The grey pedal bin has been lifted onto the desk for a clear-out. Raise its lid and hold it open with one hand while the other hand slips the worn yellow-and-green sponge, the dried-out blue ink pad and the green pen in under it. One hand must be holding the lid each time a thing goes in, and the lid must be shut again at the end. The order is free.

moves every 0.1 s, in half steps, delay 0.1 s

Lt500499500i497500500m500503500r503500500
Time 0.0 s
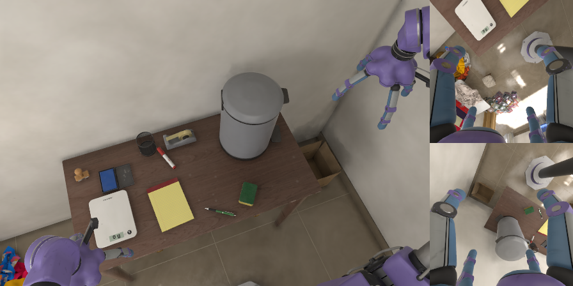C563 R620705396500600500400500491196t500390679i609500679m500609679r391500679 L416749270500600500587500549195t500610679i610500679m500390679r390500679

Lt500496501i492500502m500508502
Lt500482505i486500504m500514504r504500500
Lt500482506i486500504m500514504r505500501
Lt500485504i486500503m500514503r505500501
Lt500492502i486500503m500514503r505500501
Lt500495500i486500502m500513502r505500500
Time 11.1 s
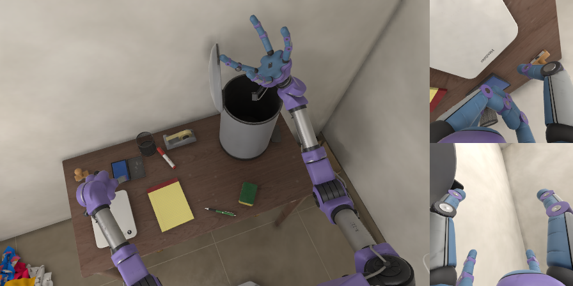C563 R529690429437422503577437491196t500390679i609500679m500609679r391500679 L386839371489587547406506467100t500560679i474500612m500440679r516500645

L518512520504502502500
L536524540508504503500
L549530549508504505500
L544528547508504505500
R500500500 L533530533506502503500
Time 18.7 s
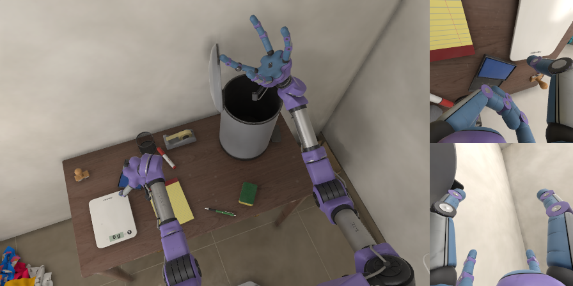C563 R529690429437422503577437491196t500390679i609500679m500609679r391500679 L411838379456587520455498411150t500585679i474500612m500415679r516500645

L489496507497536494500
L489498507499538494500
L491502507500538496500
L493504505502536496500
L495504506502536496500
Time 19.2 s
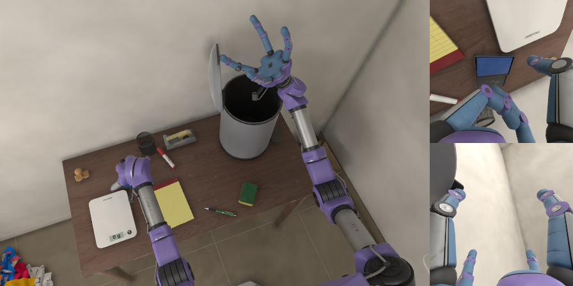C563 R529690429437422503577437491196t500390679i609500679m500609679r391500679 L409837381468589532427498431150t500585679i474500612m500415679r516500645

L494504503502538496500
L495504506502538496500
L496508504504538498500
L496508502504536498500
L498510500506536499500
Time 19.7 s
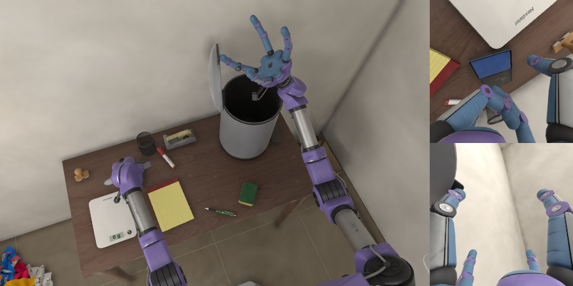C563 R529690429437422503577437491196t500390679i609500679m500609679r391500679 L408839383483589542408501460150t500585679i474500612m500415679r516500645

L496510500506538501500
L498516496506538501500
L496516496508536501500
L497522492508536501500
L495528487508536503500
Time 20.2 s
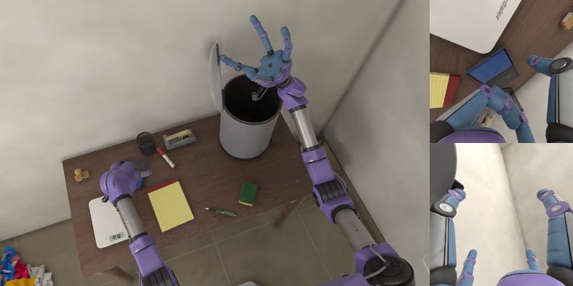C563 R529690429437422503577437491196t500390679i609500679m500609679r391500679 L408842382498586550400502493150t500585679i474500612m500415679r516500645

L495522491506528503500
L498512496504514502500
hold
hold
hold
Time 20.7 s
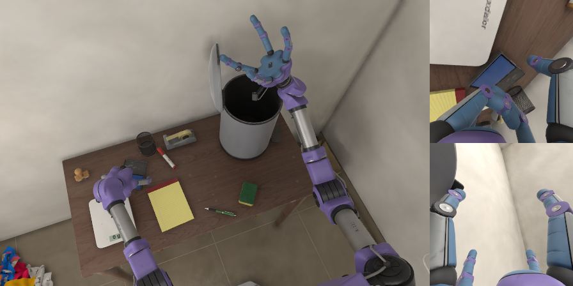C563 R529690429437422503577437491196t500390679i609500679m500609679r391500679 L408846381505585553400500510150t500585679i474500612m500415679r516500645

L500510498
L500520498
L500524500
L500522502
L500524500
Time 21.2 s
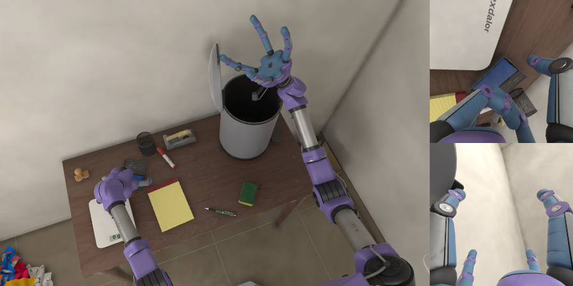C563 R529690429437422503577437491196t500390679i609500679m500609679r391500679 L408850381505585553400500510150t500585679i474500612m500415679r516500645

L500522500
L500514500
hold
hold
hold
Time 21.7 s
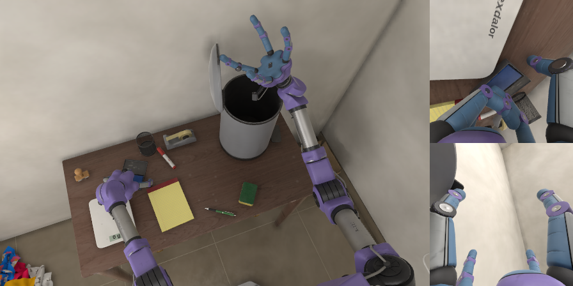C563 R529690429437422503577437491196t500390679i609500679m500609679r391500679 L408854381505585553400500509150t500585679i474500612m500415679r516500645

Lt500476500m500514501
Lt500477500
Lt500479500m500514500
Lt500483500m500513500
Lt500484500m500514499
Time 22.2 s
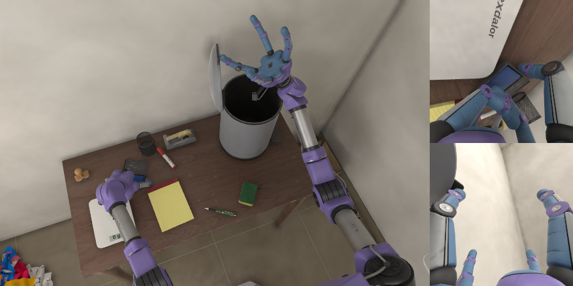C563 R529690429437422503577437491196t500390679i609500679m500609679r391500679 L408854381505585553400500509107t500558680i474500612m500431680r516500645

Lt500484499m501513499
Lt500480496
Lt500477494
Lt500478493
Lt500479493
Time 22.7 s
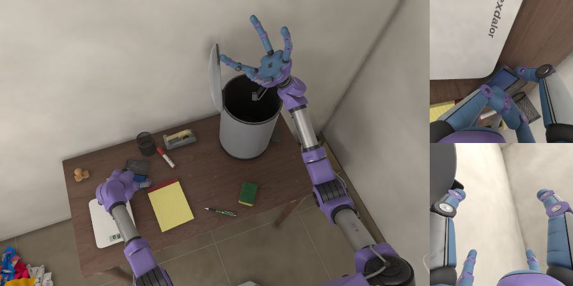C563 R529690429437422503577437491196t500390679i609500679m500609679r391500679 L408854381505585553400500509104t500549680i474500612m500425680r516500645

hold
hold
L500486500
L498472502
L498460504500500500500
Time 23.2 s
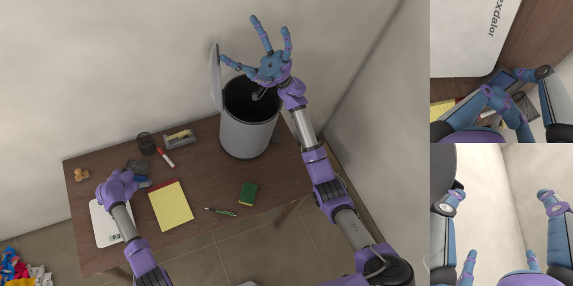C563 R529690429437422503577437491196t500390679i609500679m500609679r391500679 L408851381505585553400500509104t500546680i474500612m501422680r516500645

L500454502
L502446500
L502446498
L500464498
hold
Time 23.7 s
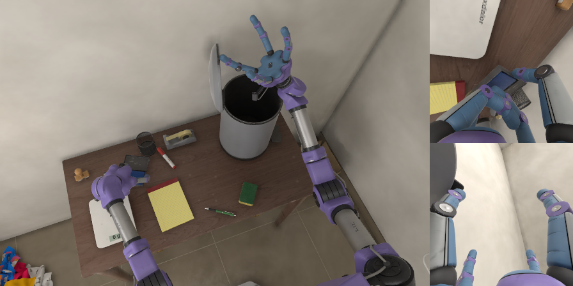C563 R529690429437422503577437491196t500390679i609500679m500609679r391500679 L408839381504585553400500509104t500546679i474500612m501422680r516500645

hold
hold
hold
R516498502500500498500t500512500i488500500m500488500r512500500
R534498503502500496500 L500500498
R544498504502500496500t500511500i489500500m500489500r511500500
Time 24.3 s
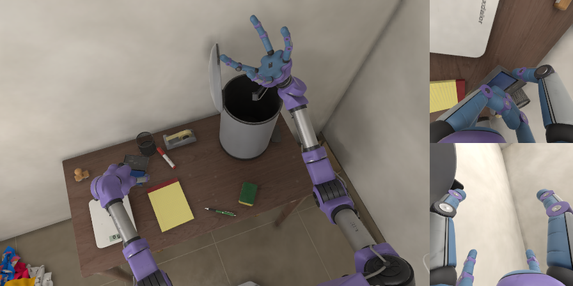C563 R531690429436423503577436491185t500398679i602500680m500602680r398500680 L408839381505585553400500509104t500546679i474500612m501422680r516500645

R542502502500500496500t500506500i490500499m500490499r510500499
R533514489498504500500t500505500i489500500m500489500r511500500 L503494492498506500500
R524530478494510503500t500505500i489500500m500489500r511500500 L506486484496514502500
R515542469487514505500t500506500i488500500m500488500r512500500 L510480483496520502500
R513548467483516504500t500508500i489500500m500489500r511500500 L516478485496524500500
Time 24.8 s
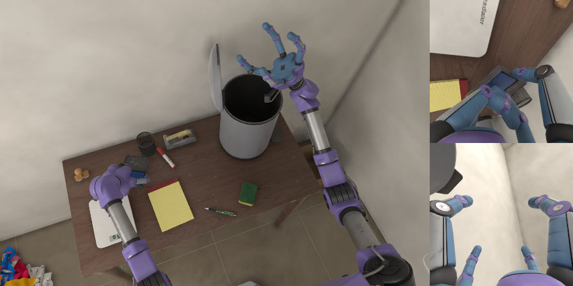C563 R540694427436424508576435489157t500409679i585500679m500585679r415500679 L409837379508586551401499516104t500546679i474500612m501422680r516500645

R514550463483518504500t500508500i489500500m500489500r511500500 L521474488496524500500
R512550463481518504500t500509500i488500500m500488500r512500500 L521470492496524502500
R510548463481516504500t500509500i488500500m500488500r512500500 L523472494496524502500
R508546463480514502500t500509500i488500500m500488500r512500500 L526472499498524500500
R508544461480514500500t500509500i488500500m500488500r512500500 L528472501498524500500
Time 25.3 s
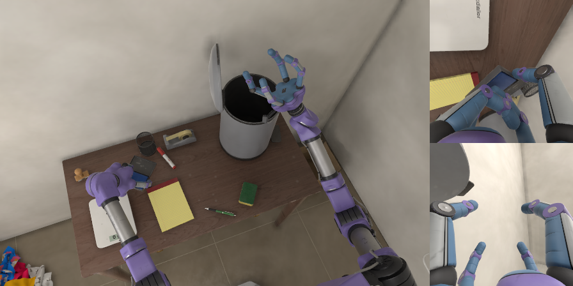C563 R543707419441425531576436488125t500423679i567500679m500567679r433500679 L415830376517587546407499537104t500546679i474500612m501422680r516500645

R506544460478514498500t500511500i488500500m500488500r512500500 L528470503498524500500
R504544462478512496500t500512500i488500500m500488500r512500500 L528472503500522500500
R500542462479508494500t500512500i488500500m500488500r512500500 L528472503500522500500
R498540464479506494500t500512500i494500500m500494500r506500500 L528472505500522502500
R493538465477504492500t500512500i495500500m500495500r505500500 L527472507500522502500
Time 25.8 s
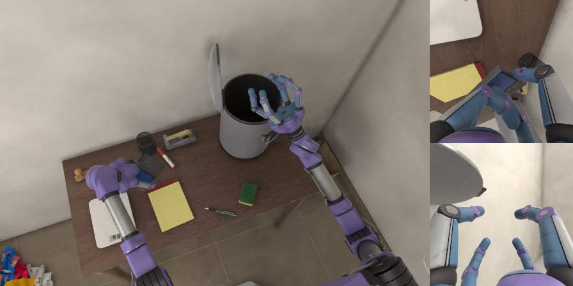C563 R544719409444436551572431494089t500441679i549500679m500549679r451500679 L423822376526587541417498555104t500545679i474500612m501422680r516500645

R489538465477502490500t500505500i498500500m500498500r502500500 L528476503500522500500
R485536464479500488500t500505498i488500497m500488497r512500497 L528474503502520500500
R483538468481498488500t500505500i499500500m500499500r501500500 L528474505502520500500
R481536470481494486500t500508498i491500497m500491497r509500497 L528476505502520500500
R477538470481492486500t500502501i504500501m500504501r496500501 L526476505500520500500
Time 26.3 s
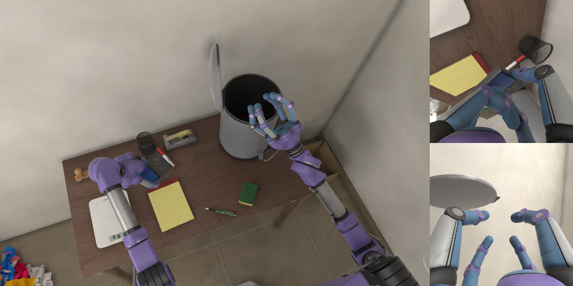C563 R540730401439452563566425507070t500453678i542500678m500542678r458500678 L430816378532587537429496570104t500545679i474500612m501422680r516500645

R473538469483490486500t500500501i504500501m500504501r496500501 L526476503502520500500
R471540469485488486500t500499501 L526474503502520500500
R471540471485484484500 L528476503502520500500
R469544473485482484500 L528474505502520502500
R465544472487482485500 L526476503502520502500
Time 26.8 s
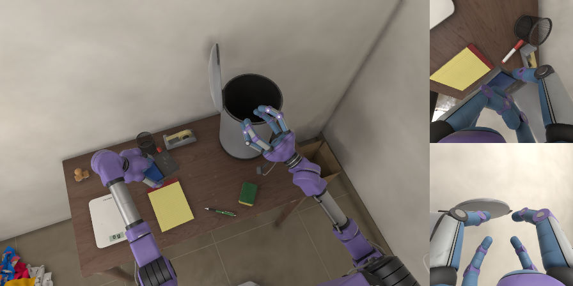C563 R532741392428470562554420525071t500454679i545500679m500545679r455500679 L438809378538587532443494582104t500545679i474500612m501422680r516500645

R465546472487480487500 L526474503504520500500
R464548474489480487500 L528476503504520500500
R466550478489478487500 L528476503502520500500
R466552482491476487500 L528476503502518500500
R467554487491476489500 L526476503504518500500
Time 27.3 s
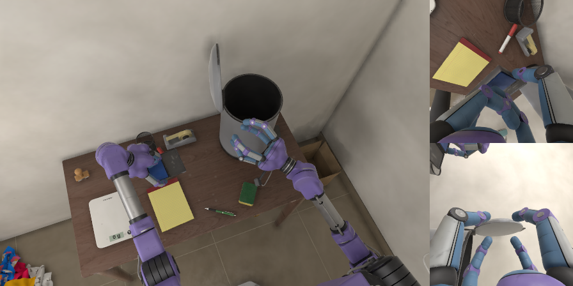C563 R522754385415485551539418541072t500454679i545500679m500545679r455500679 L445803379542587527459491591104t500545679i474500612m501422680r516500645

R469556491493476489500 L528476501504520500500
R471558493495474489500 L528476501504520500500
R472560497495474491500 L528478503504518500500
R474560499495474491500 L528478503504518500500
R474560499497474494500 L530476503504518500500
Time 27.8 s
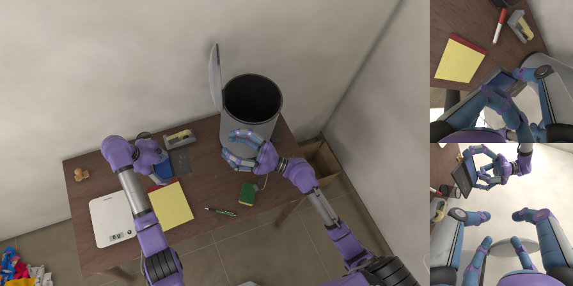C563 R514770381405494531522417552072t500454679i545500679m500545679r455500679 L452797379545586524475487596104t500545679i474500612m501422680r516500645

R476562500496474496500 L534476503504520500500
R478564498498474496500 L536476504504520500500
R480564498500474498500 L540478504502518498500
R480562496500474498500 L544478506502516498500
R484554496500478500500 L543480508504514498500
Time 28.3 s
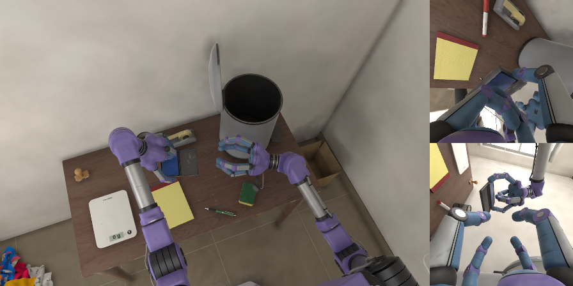C563 R507786380400497508507418556072t500454679i545500679m500545679r455500679 L462791380549585518492484598104t500545679i474500612m501422680r516500645

R488544497500482500500 L538486506502510498500
R494526499 L524492502500506498500
hold
hold
hold
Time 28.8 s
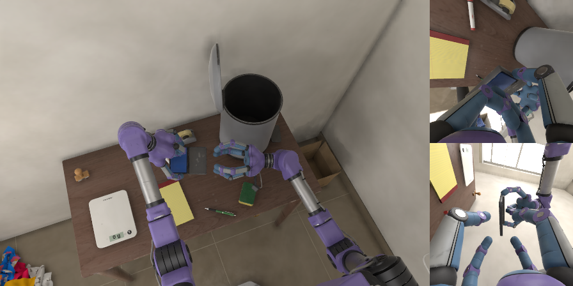C563 R505794379400497498501418557072t500454679i545500679m500545679r455500679 L469788381550585517498482598104t500545679i474500612m501422680r516500645

R500500500
R488500499
R468500499
R454498499498500500500
R450498499
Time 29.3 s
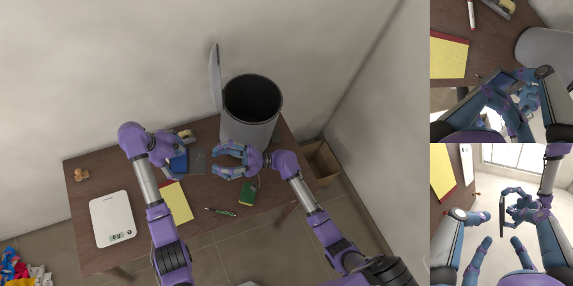C563 R501794379400497498501418557072t500454679i545500679m500545679r455500679 L469788381551585517498482598104t500545679i474500612m501422680r516500645

R456498500
R464500498
R470498499
R474500499
R482500500
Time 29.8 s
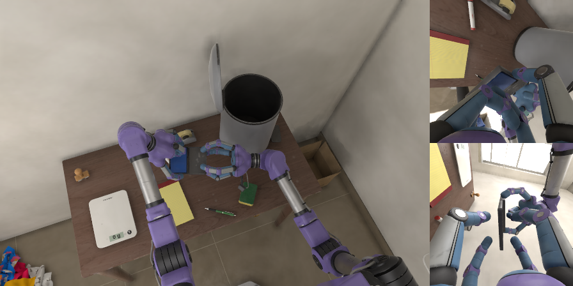C563 R491793379400497498501418557072t500454679i545500679m500545679r455500679 L469788381551585516498482598104t500545679i474500612m501422680r516500645

R492500499
R498498500
hold
hold
Rt500505500i495500500m500495500r505500500
hold
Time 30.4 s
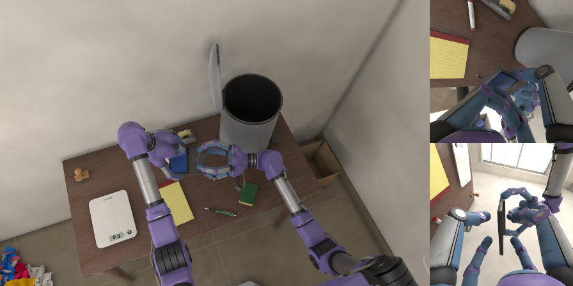C563 R489793379400497498501418557071t500454679i545500679m500545679r455500679 L469788381551585517498482598104t500545679i474500612m501422680r516500645

Rt500505500i495500500m500495500r505500500
Rt500505500i495500500m500495500r505500500
Rt500505500i495500500m500495500r505500500
Rt500505500i495500500m500495500r505500500
Rt500505500i495500500m500495500r505500500
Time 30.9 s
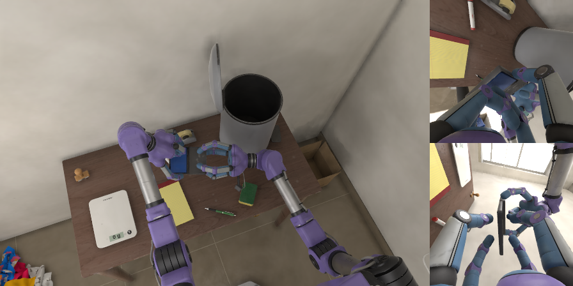C563 R489793379400497498501418557054t500463679i537500679m500537679r463500679 L469788381551585517498482598104t500545679i474500612m501422680r516500645

Rt500505500i495500500m500495500r505500500
Rt500505500i495500500m500495500r505500500
Rt500505500i495500500m500495500r505500500
Rt500505500i495500500m500495500r505500500
Rt500505500i495500500m500495500r505500500
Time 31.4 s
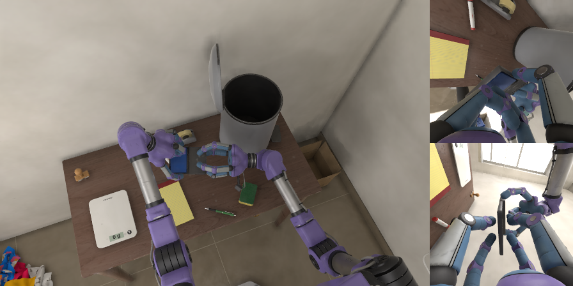C563 R489793379400497498501418557039t500471679i530500679m500530679r470500679 L469788381551585517498482598104t500545679i474500612m501422680r516500645

Rt500505500i495500500m500495500r505500500
Rt500505500i495500500m500495500r505500500
Rt500505500i494500500m500494500r506500500
Rt500505500i494500500m500494500r506500500
Rt500505500i494500500m500494500r506500500
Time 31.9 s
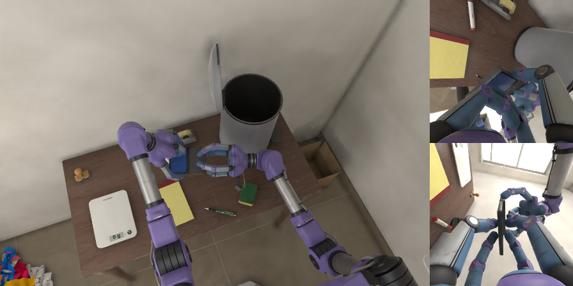C563 R489793379400497498501418557023t500479679i522500679m500522679r478500679 L469788381551585517498482598104t500545679i474500612m501422680r516500645

Rt500505500i494500500m500494500r506500500
Rt500505500i494500500m500494500r506500500
Rt500505499i494500499m500494499r506500499
Rt500500499i493500499r507500499
Ri498500499m500499499r504500499
